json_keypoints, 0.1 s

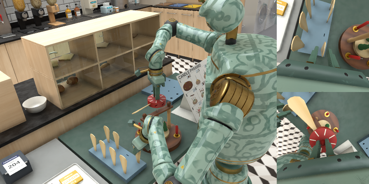R 362 -98 267, 1 1 -100, 54 -84 0, 17. L 405 125 110, 43 -24 -87, -49 -87 0, 30. Base. Camera 129 901 853, 27 -84 -48, -96 -27 -7
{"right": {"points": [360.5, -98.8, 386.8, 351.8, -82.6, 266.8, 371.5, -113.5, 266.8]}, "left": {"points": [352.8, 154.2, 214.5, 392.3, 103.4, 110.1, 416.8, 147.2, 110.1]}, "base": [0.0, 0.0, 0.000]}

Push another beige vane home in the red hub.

{"right": {"points": [360.6, -98.8, 386.4, 356.3, -89.6, 266.4, 367.0, -106.5, 266.4]}, "left": {"points": [358.1, 151.0, 188.1, 397.8, 100.1, 83.9, 422.3, 144.0, 83.9]}, "base": [0.0, 0.1, 0.000]}
